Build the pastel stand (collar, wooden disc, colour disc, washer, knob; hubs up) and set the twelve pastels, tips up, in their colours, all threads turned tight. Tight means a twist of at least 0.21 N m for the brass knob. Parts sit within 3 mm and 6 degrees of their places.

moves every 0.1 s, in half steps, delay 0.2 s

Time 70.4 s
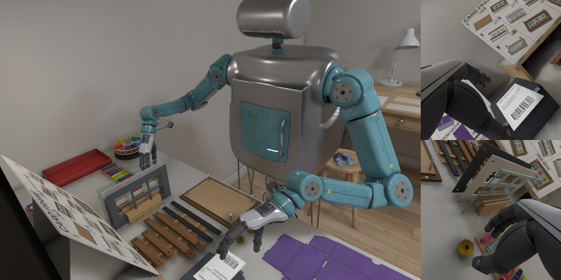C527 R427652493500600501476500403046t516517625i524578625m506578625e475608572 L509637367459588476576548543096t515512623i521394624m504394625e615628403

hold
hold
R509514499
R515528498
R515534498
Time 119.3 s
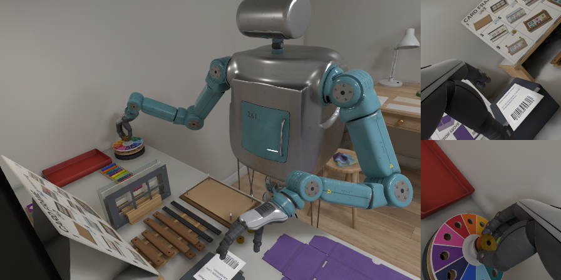C527 R385646557500600500416500554022t514528624i524565626m506565624e473623550 L509637367459588476576548543096t515512623i521394624m504394625e615628403

R498500499500506500500
R498500499500536500500
R499500497500566500500
R499500497500584500500
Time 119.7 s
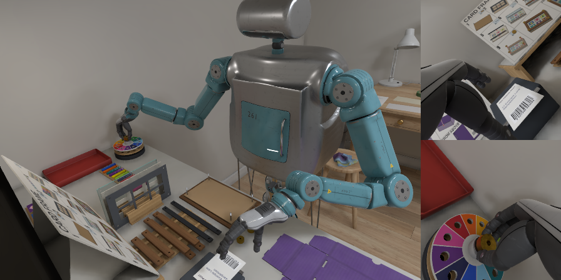C527 R385646557500600500418500557022t514528624i524565626m506564624e473623550 L509637367459588476576548543096t515512623i521394624m504394625e615628403

R499500497500582500500
R498498499500554500500
hold
hold
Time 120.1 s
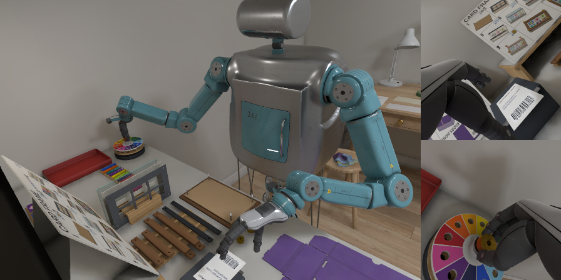C527 R384646557500600500459500591022t513528624i524565626m505565624e465621539 L509637367459588476576548543096t515512623i521394624m504394625e615628403

hold
R498500499500550500500
R498500499500590500500
R496498499503572499500t508530488
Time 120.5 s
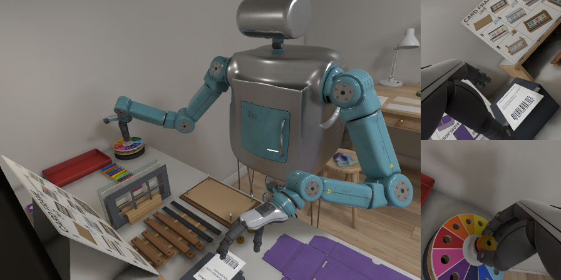C527 R384646557500600500466500594022t513528624i524565625m505565624e463621537 L509637367459588476576548543096t515512623i521394624m504394625e615628403

R498498499
R500498500500506500500
hold
R498498499
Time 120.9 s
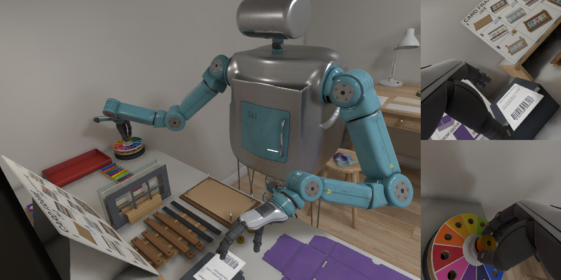C527 R384646557500600500505500600022t513528624i524565625m505565624e454613529 L509637367459588476576548543096t515512623i521394624m504394625e615628403

R498498499500520500500
R497498501500554500500
R497498501500578500500
R498498499500560500500
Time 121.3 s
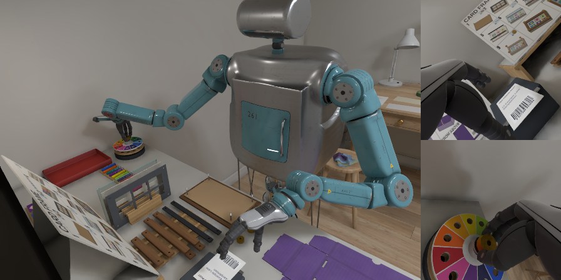C527 R384646557500600500515500599022t513528624i524565625m505565624e453612529 L509637367459588476576548543096t515512623i521394624m504394625e615628403

R498498499500528500500t510529488
hold
hold
R497498501501520503500
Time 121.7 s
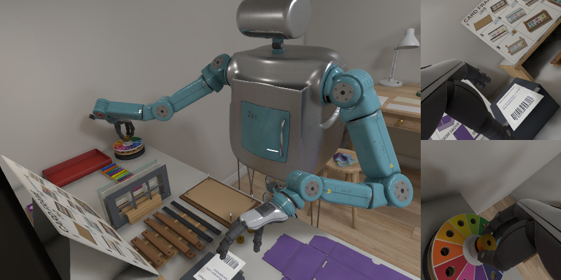C527 R384646557501600500547500588022t513528624i524565626m506565625e445600526 L509637367459588476576548543096t515512623i521394624m504394625e615628403

R497498503499538502500
R497498501500534500500
hold
Rt511529489i497482494
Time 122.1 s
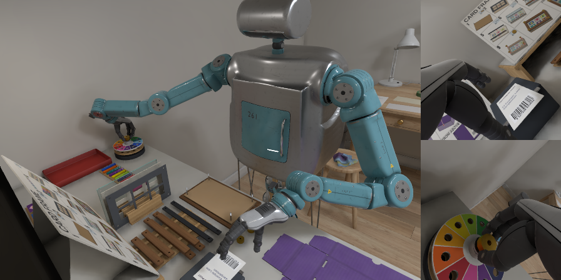C527 R384646557500600500561500580022t513528623i524565626m506566625e441593526 L509637367459588476576548543096t515512623i521394624m504394625e615628403

hold
hold
R497498501499498502500t508520494i498488496m500492497
R497498501499494502500t502505499i499497499m500498499
R497498501500484500500t500499500i500501500m500501500
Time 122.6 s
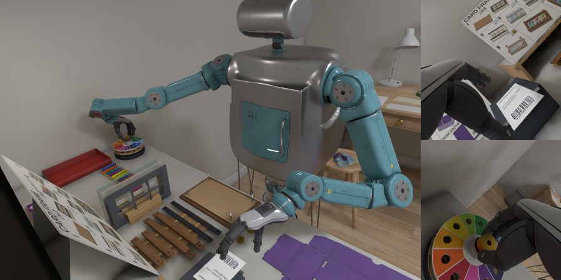C527 R384646557500600500563499578022t513528624i524565626m506566625e439588527 L509637367459588476576548543096t515512623i521394624m504394625e615628403

R497500501500470500500t500499500i500501500m500501500
R499500502500448500500t501498500i500501500m500501500
R500500500500430500500t501498500i500502500m500502500
R500502500500416500500t501493500i500507500m500506500e566590531
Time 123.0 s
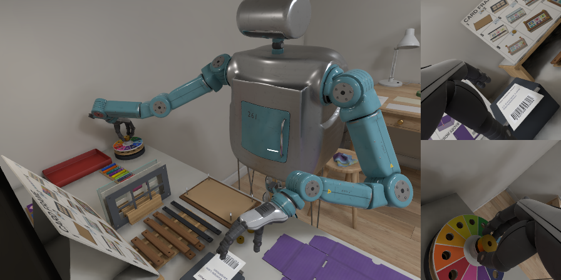C527 R384646557500600500550500587026t512526624i524567626m505568625e443596526 L509637367459588476576548543096t515512623i521394624m504394625e615628403

R502502501501404498500t501493500m501508500
R502502501501394498500t502496500m501504500
R500500500500392500500m501500500
R501500498498390499500
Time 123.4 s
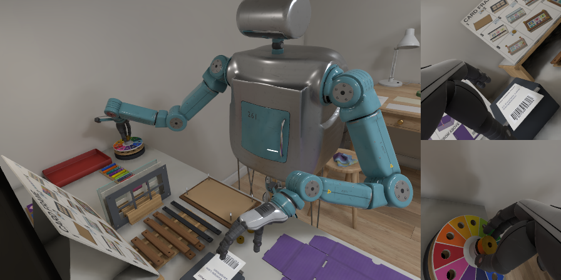C527 R384646557500600500488500599039t513520624i524573626m506575625e456615531 L509637367459588476576548543096t515512623i521394624m504394625e615628403

R500498500498390499500
R499498502500392500500e552504581
R499498502500392500500
R500500500498390499500
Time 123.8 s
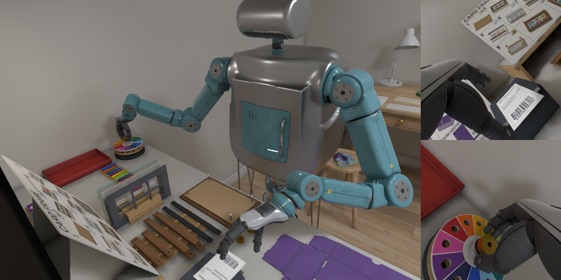C527 R384646557500600500421500561039t515520624i524574626m506574625e470623544 L509637367459588476576548543096t515512623i521394624m504394625e615628403

R500500500498390499500
R499498502498392499500
R497498501498392499500
R497500501498392499500e449440524
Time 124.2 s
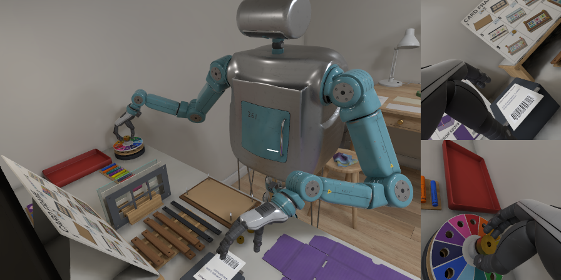C527 R384646557501600501401501487039t515520624i524574626m506574625e476619560 L509637367459588476576548543096t515512623i521394624m504394625e615628403

R497500501498390499500
R498498499497406501500
R499496502497448501500
R502498501500482500500
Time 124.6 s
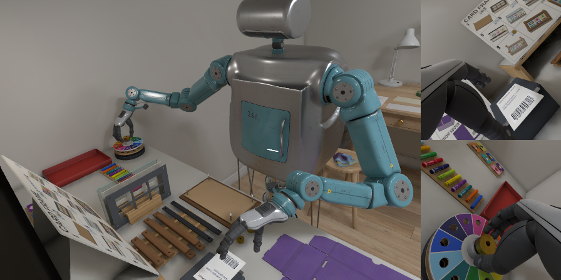C527 R384646557500600501439501421039t515520624i524574626m506574625e467606566 L509637367459588476576548543096t515512623i521394624m504394625e615628404

R502500501
hold
Rt500501500i500497499m500499500
R503500499500504500500t500504500i500493499m500495500
R504500499500506500500i500494500
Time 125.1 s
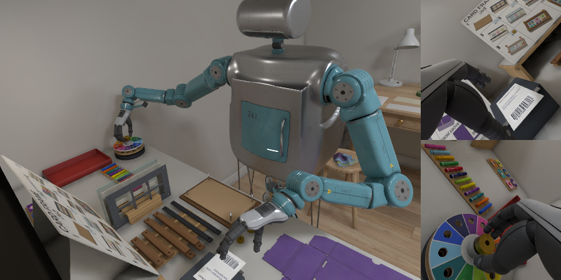C527 R384646557500600500451500413039t515520624i524574626m506574625e461601566 L509637367459588476576548543096t515512623i521394624m504394625e615628404

R506500502500508500500t500504500m500495500
R502500501500506500500t500503500i500496500m500495500
R500500500500506500500t500503501i500495500m500495500
R500500500500508500500t500503501i500497500m500501500
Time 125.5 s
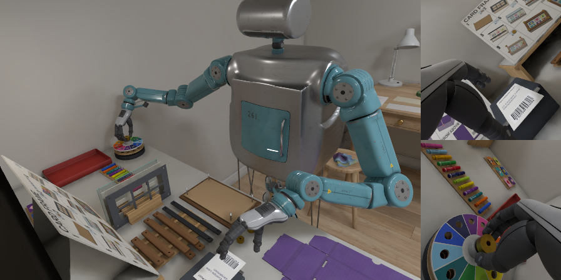C527 R385646557500600500447500415029t515524624i524568626m506568625e463602566 L509637367459588476576548543096t515512623i521394624m504394625e615628404

R502502501500524500500t500502499m500499499
R502502501500542500500t502514496i498493498m500493497
R500502500500558500500t503525491i498487495m499487495
R499500502500566500500t503523493i498488496
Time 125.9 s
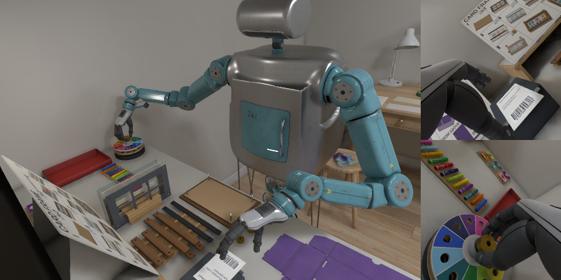C527 R385646557500600500437500422026t514525624i525566626m507567625e465604567 L509637367459588476576548543096t515512623i521394624m504394625e615628404

R499498502499548502500
R497498503499522502500t507523492i497489497m499486495
Rt508526490i497488496m499484494
hold
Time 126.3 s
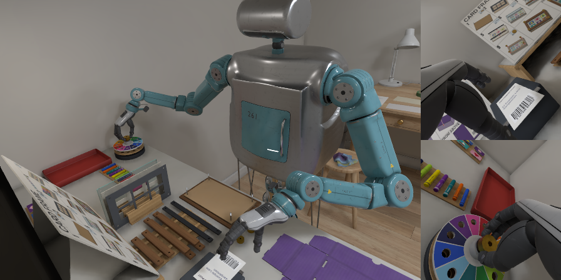C527 R385646557500600500414500450022t512528623i524563625m506567625e473612567 L509637367459588476576548544096t515512623i521394624m504394625e615628403

hold
R497500503501548498500i498487495e515524484
R497498501501590498500
R497498501501572503500
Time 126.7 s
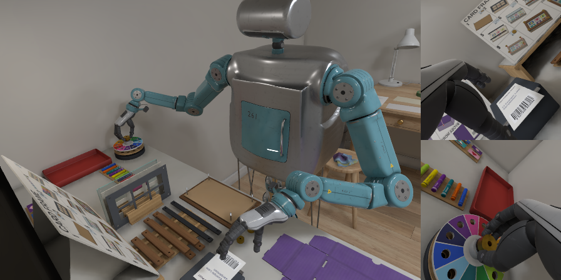C527 R385646557500600500412500453021t514528623i524564625m506566625e474612567 L509637367459588476576548543096t515512623i521394624m504394625e615628403

R499498504501530503500
hold
R499498504
hold
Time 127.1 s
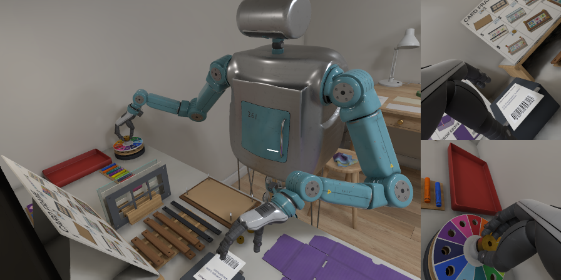C527 R385646556500600500400500492021t513528623i525563625m506566625e477618562 L509637367459588476576548543096t515512623i521394624m504394625e615628403

R499498504501526498500t508526491i497488496
R499498504501574498500
R499498504500582500500
R499498504499550502500
Rt509527490m499484493
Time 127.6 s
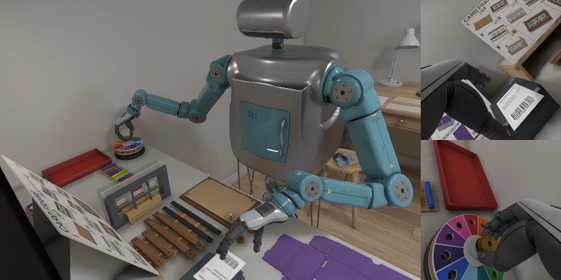C527 R384646556500600500401500514021t513528623i524562625m506567625e477620559 L509637367459588476576548543096t515512623i521394624m504394625e615628403

hold
hold
R501498504503524499500
R501498504501540498500
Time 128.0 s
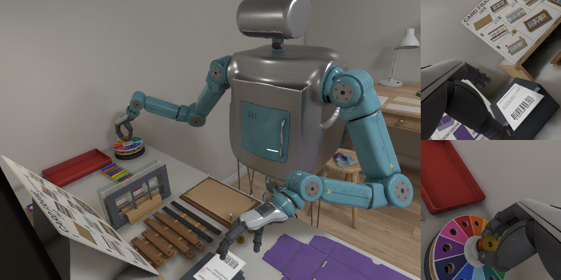C527 R384646556499600499406499534021t512528623i524562625m506567625e476622555 L509637367459588476576548543096t515512623i521394624m504394625e615628404

R501498504501532498500t511527490
hold
R503498505500506500500
hold
